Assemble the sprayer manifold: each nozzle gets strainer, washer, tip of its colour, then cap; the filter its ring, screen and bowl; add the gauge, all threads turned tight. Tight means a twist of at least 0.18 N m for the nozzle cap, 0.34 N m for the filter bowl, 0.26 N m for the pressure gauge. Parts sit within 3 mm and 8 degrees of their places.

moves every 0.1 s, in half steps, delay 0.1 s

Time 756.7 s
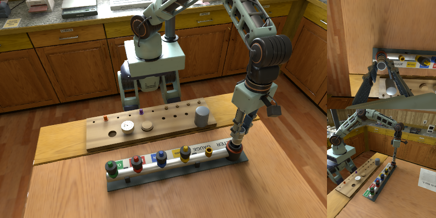C545 R561637360500600501415500448029e537551442

R500522500
R500520500
R500518500
hold
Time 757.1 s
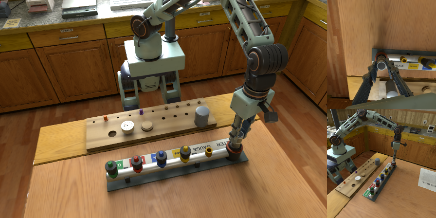C545 R561642360500600500415500448029e537552441

R500502500
hold
hold
R500500500500500500510
hold
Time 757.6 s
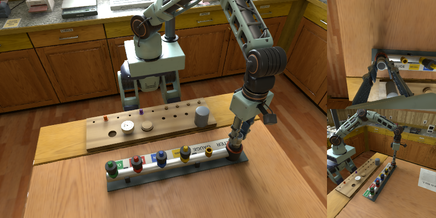C545 R561643360500600500415500448029e538552441

hold
hold
hold
hold
R500480500
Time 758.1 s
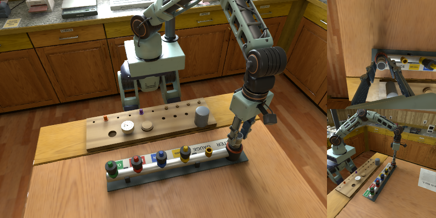C545 R561643360500600500415500448039e538552441

R500462500500496500524
R497454505500484500500
R492460511500466500500
R475468538500440500500e475454536
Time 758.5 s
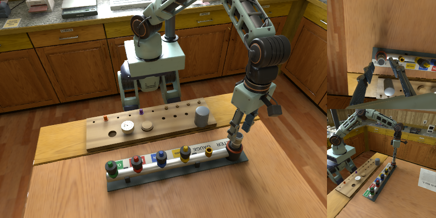C545 R560635361500600500420500440059e536550442

R456478569500420500500e460432559
R443488592500422500500e444422569
R436496599500428500500e432424571
R437510603502420502500
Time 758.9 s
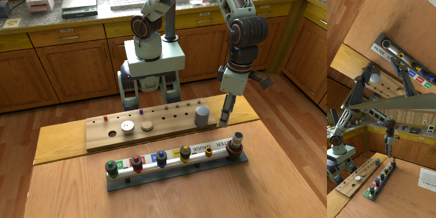C545 R550632376501600500463500407063e527536454

R442520596502410502500
R456534571502410502500
R470544545500418502500
R485540522500440502500
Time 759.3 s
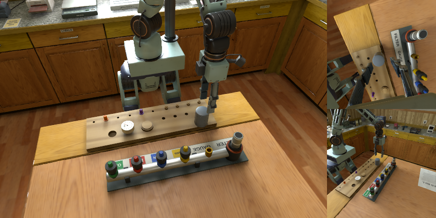C545 R539637395501600500528499404063e511524465

R493528509502460502500
R498514502502482500500
hold
R500500500500500500500
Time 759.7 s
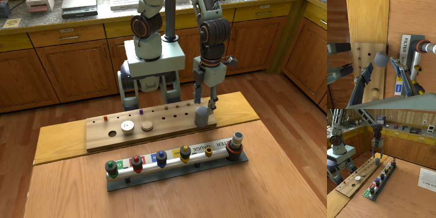C545 R537643397501600500552500414063e509524464

hold
hold
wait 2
R500512500
R500524500
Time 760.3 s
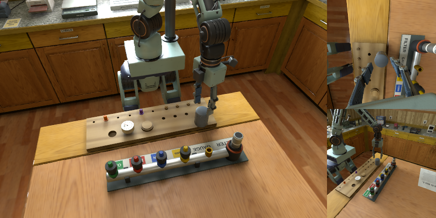C545 R537643397501600500552500414063e509524464

R502530500e519510493
R502528500
R500526500
R498526500
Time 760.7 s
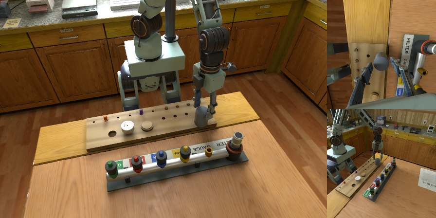C545 R538649397500600500552500414063e513526462

R498524500
R500522500
hold
R500504500
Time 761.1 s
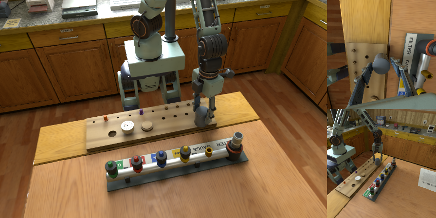C545 R537654397500600500552500414063e515528459

R500500500
R500500500500500500483
hold
hold
hold
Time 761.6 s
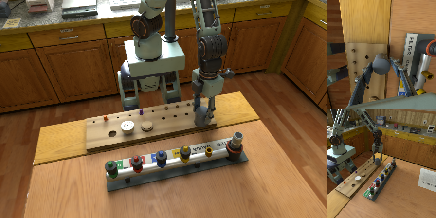C545 R537654397501600500552500414056e515528459

hold
hold
R500500500500500500492
hold
hold
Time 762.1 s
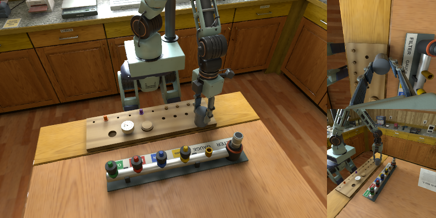C545 R537654397501600500552500414051e515528459

hold
hold
R502480500500496500500
R502456498500492500500
R501428496500484500500
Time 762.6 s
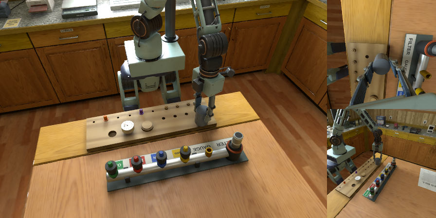C545 R538651396501600500553500415051e514527460

R505410491500476500500
R515396479500466500500
R523394464500458502500
R536410442502452502500e519512479
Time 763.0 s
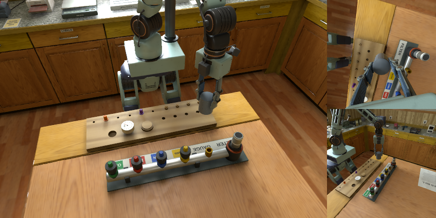C545 R540631393501600499570499429051e507523465

R549432422502450500500e544528455
R559466408500456500500
R564490399500464500500
R560506404500470498500
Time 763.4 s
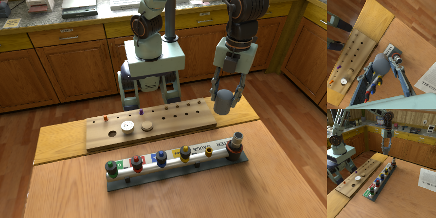C545 R551618376500600501590501457051e514528456

R550512419498472498500
R534514446498474498500
R520516469498478498500
R508510485498486498500
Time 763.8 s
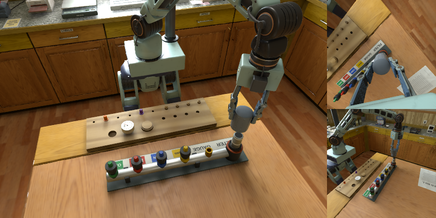C545 R560620361500600501597501476051e522541440

hold
hold
hold
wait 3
R500512500
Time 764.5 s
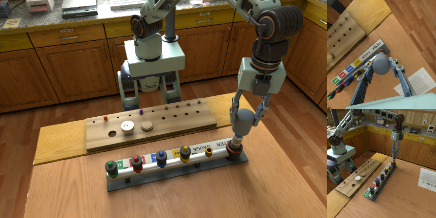C545 R561621360500600500598500480051e523542439

R500524500
R502532500
R500532500
R500536500
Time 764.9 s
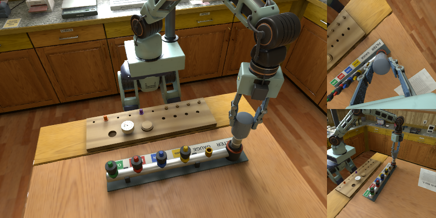C545 R561625360500600500598500480051e523543438

R498542500e512510496
R500546500
R500544500
R500534500
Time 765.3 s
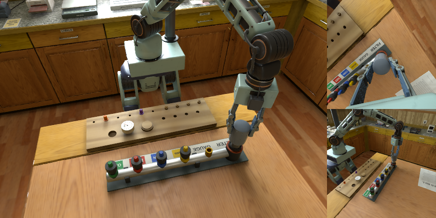C545 R561635360500600500598500480051e525545437

R500526500
R500520500
R500518502
hold
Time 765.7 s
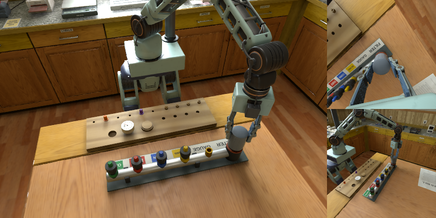C545 R561641360500600500598500480051e526546436

R500502500
hold
hold
R500502500500530500500
R500502500500562500500
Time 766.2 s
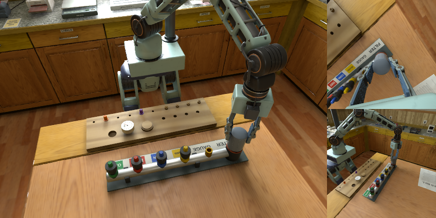C545 R561642360500600500597500477051e526547436

R500502500500586500500e522508509
R500502500500602500500
R500502500500606500500
R500500500500608500500
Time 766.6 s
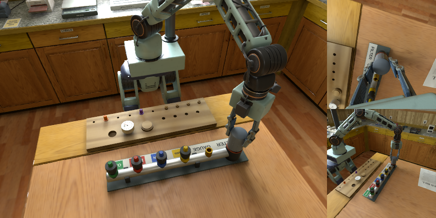C545 R561642360500600500561500421051e530548438

R500500500500608500500e526512512
R500500500500606500500
R500500500500608500500
R500500500500610500500e526516510
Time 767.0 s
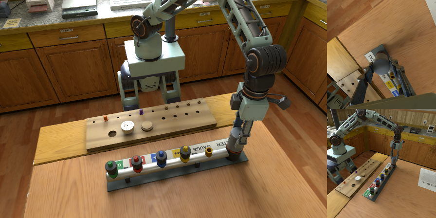C545 R561642360501600500483500401051e534550440

R500500500500608500500
R500500498500610500500
R500500498500608500500
R500500498500608500500e526520508
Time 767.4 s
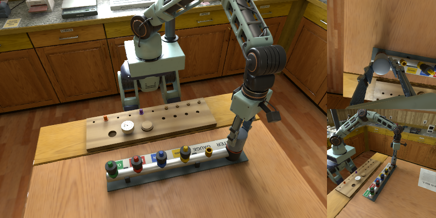C545 R561642360501600500416501446051e539553443

R500500498500608500500
R500500498500608500500
R500500498500608500500
R500500498500606500500e521522505
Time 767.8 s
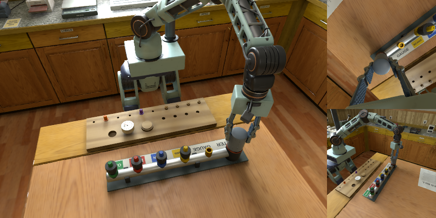C545 R561642360501600500403501526051e544557445

R500500498500608500500
R500500498500610502500
R500500498500610502500
R500500498500608500500e519524503
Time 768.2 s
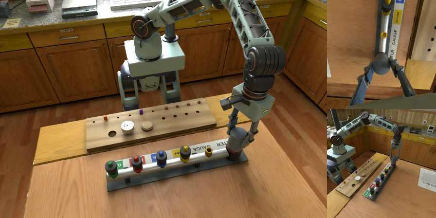C545 R561643360501600500454500589051e548561446

R498500498500606500500
R500500498500608502500
R500500500500610502500e514524502
R500500500500610500500
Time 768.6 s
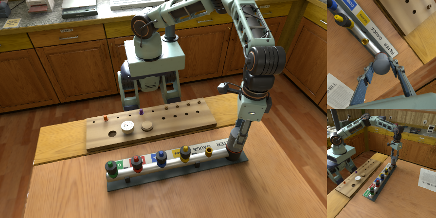C545 R561643360501600500533500595051e552566447

R498500500500604500500
R500500500500592500500e512522498
R500500500500568500500
R500500500500548500510
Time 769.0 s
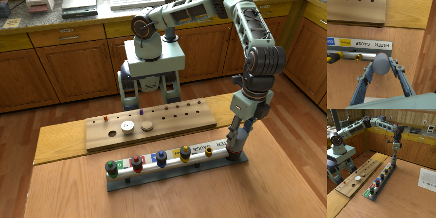C545 R561643360501600500588499548051e554570447

R500500500500526500500
hold
hold
R498502500500494500500
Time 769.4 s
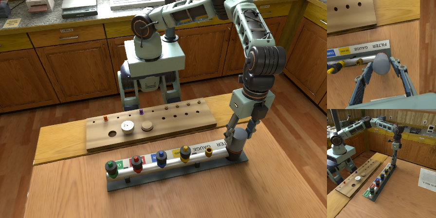C545 R561643360501600500594499533061e555571447

R500502500500472500500
R500500500500446500500
R500498500500422500500e493488497
R500498500500406500500
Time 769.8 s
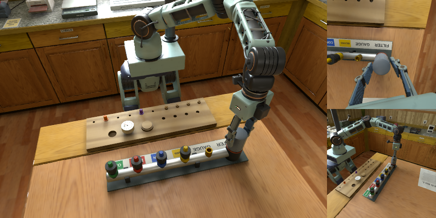C545 R561643360501600500581499559061e554570447

R500500500500400500500
R500500500500402500500e489484496
R500500500500402500500
R500500500500400500500
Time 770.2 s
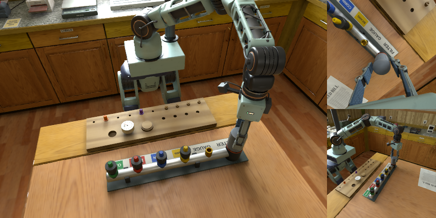C545 R561643360501600500519500598061e552566447

R498498500500398500500e487482496
R500498500500400500500
R502500500500402500500
R500500500500402500500
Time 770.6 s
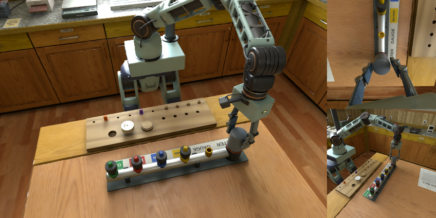C545 R561643360501600500445500584061e549562446

R498500500500398500500e485484494
R500498500500402500500
R500500500500406500500
R500500500500416500500
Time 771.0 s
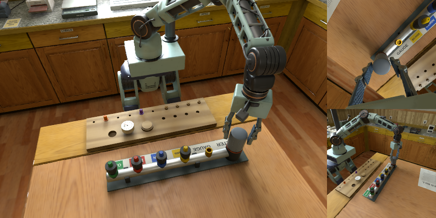C545 R561642360501600500403501523061e545558445

R500500500500436500500e491492495
R500498498500456500485
R500500500500478500500
hold
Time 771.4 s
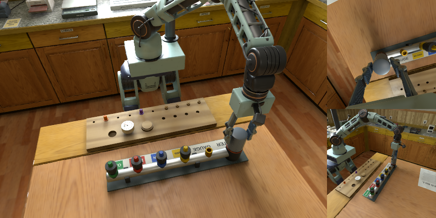C545 R561642360501600500402501479056e542556444

hold
hold
hold
R500500500500500500490
hold
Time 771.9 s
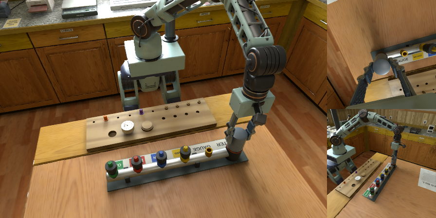C545 R561642360501600500402501478052e542555444

hold
hold
hold
R500500500500528500500
R500500500500556500500
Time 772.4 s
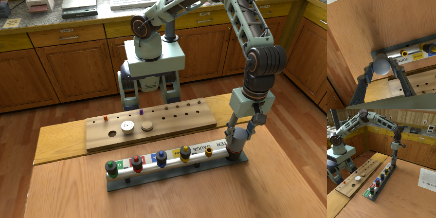C545 R561642360501600500402501481052e542555444

R500500500500580500500
R500500500500594500500e521522507
R500500500500598500500
R500500500500598500500
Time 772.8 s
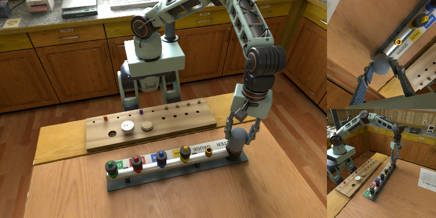C545 R561642360501600500410501543052e545558445

R500500500500600500500
R500500500500600500500e519522505
R502500500500602502500
R502500500500600502500
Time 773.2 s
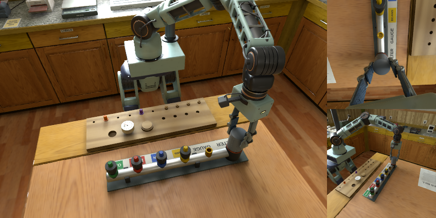C545 R561643360501600500465500594052e549562446

R502500500500600500500
R502500500500600500500e514522502
R502500500500600500500
R502500498500600500500
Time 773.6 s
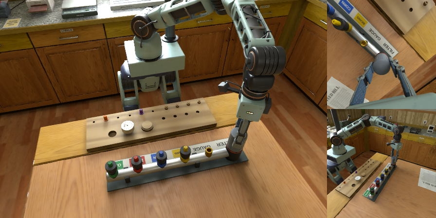C545 R561643360500600500540500592052e552567447

R502500498500592500500e510520500
R502500498500584500500
R502500498500566500500
R500500498498544500510
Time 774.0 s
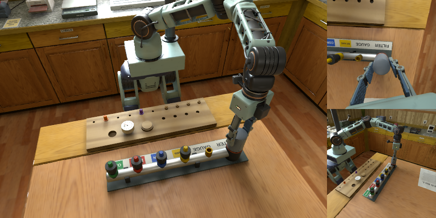C545 R561643360500600501588499547052e554571447

R500500498498522500500
hold
hold
R500500500500494500500
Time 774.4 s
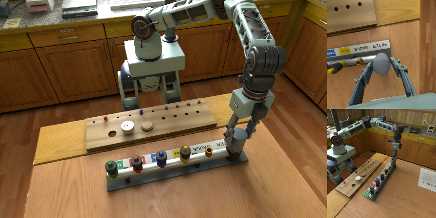C545 R561643360500600500594500533062e555571447

R500500500502472500500
R500500500502446500500e498498498
R500500500500422500500
R500500502500408500500
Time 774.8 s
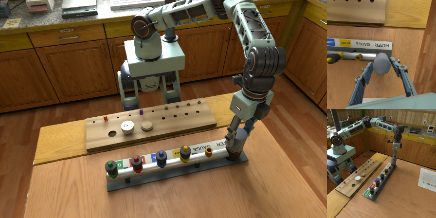C545 R561643360500600501581499559062e554571447

R500500500500400500500
R500500498500400500500e490484498
R500500498500400500500
R498500500500402500500
